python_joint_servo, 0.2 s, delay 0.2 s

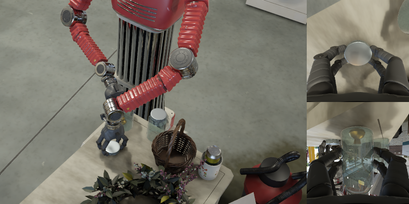R joints 26 15 -76 85 -8 -13 -51, 415 171 824, 46 80 -38, -87 50 0, 68, tips 18 -43 146, 18 41 144, -18 43 146, -18 -44 147. L joints 66 26 -99 60 79 -62 14, 563 214 776, 0 0 -100, -91 41 0, 56, tips 19 36 147, 18 -35 146, -18 -34 146, -18 34 146. Torso joints 551. Camera 1496 862 2237, -62 -32 -71, -54 84 9
right.servo_j([0.452, 0.266, -1.330, 1.491, -0.146, -0.234, -0.883])
right.gripper.move(0.068)
right.move_thumb(0.018, -0.043, 0.146)
right.move_index(0.018, 0.041, 0.144)
right.move_middle(-0.018, 0.043, 0.146)
right.move_ring(-0.018, -0.044, 0.147)
left.servo_j([1.148, 0.446, -1.736, 1.041, 1.382, -1.076, 0.252])
left.gripper.move(0.056)
left.move_thumb(0.019, 0.036, 0.147)
left.move_index(0.018, -0.035, 0.146)
left.move_middle(-0.018, -0.034, 0.146)
left.move_ring(-0.018, 0.034, 0.146)
torso.move(0.551)

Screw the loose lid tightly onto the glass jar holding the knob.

right.servo_j([0.448, 0.265, -1.328, 1.487, -0.149, -0.231, -0.883])
right.gripper.move(0.053)
right.move_thumb(0.018, -0.004, 0.136)
right.move_index(0.018, -0.010, 0.123)
right.move_middle(-0.018, -0.009, 0.128)
right.move_ring(-0.018, 0.009, 0.127)
left.servo_j([1.151, 0.447, -1.735, 1.042, 1.383, -1.079, 0.252])
left.gripper.move(0.038)
left.move_thumb(0.018, -0.001, 0.133)
left.move_index(0.018, 0.016, 0.123)
left.move_middle(-0.018, 0.016, 0.121)
left.move_ring(-0.018, -0.016, 0.123)
